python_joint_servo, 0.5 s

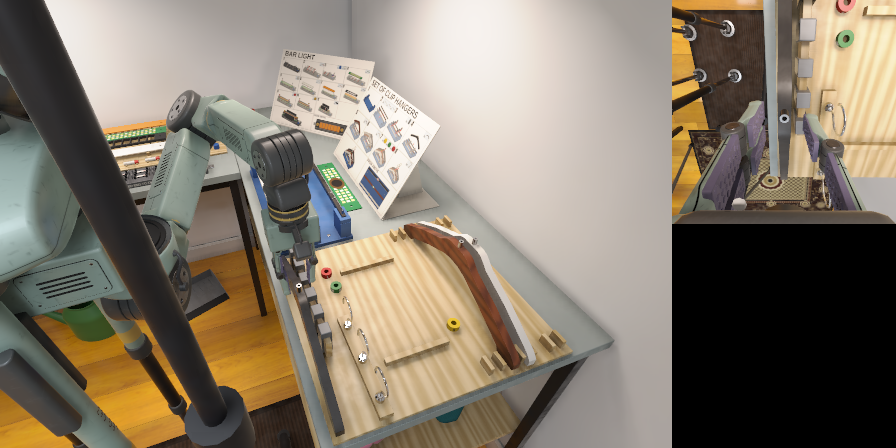R joints -68 112 53 136 48 96 14, 472 -50 174, 0 0 -100, 100 -4 0, 38. Torso joints 603. Base. Camera 376 -520 681, 27 73 -63, 93 -37 -3
arm.servo_j([-1.192, 1.960, 0.929, 2.379, 0.840, 1.682, 0.252])
arm.gripper.move(0.038)
torso.move(0.603)
base.move(0.000, 0.000, 0.000)

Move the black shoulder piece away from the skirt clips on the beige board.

arm.servo_j([-1.192, 1.929, 1.010, 2.447, 0.916, 1.623, 0.234])
